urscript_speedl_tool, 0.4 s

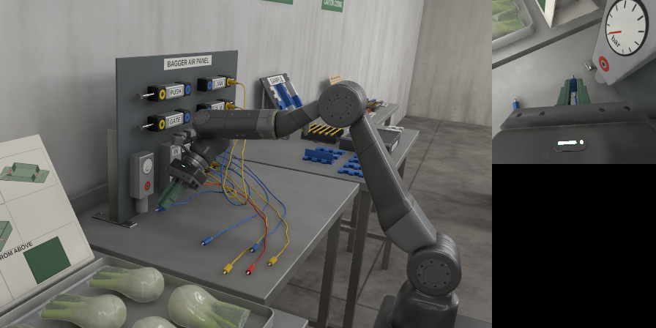R -185 475 1170, -53 71 -48, -67 0 74, 11. Base. Camera 538, 2 29 96, 100 -6 0

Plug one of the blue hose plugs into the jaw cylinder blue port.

speedl(in_tool([0.015, 0.026, -0.226, -0.48, 0.01, 0.48]), a=5)
rq_move(255)
set_base([0.000, 0.000, 0.000])
